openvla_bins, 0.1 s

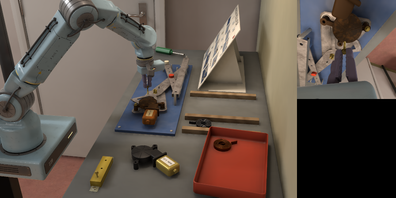R -9 -59 1465, 5 89 45, -90 24 -37, 8. Base. Camera 727, -4 -89 -46

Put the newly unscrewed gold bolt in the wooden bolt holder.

122 135 113 129 162 146 1 128 128 128
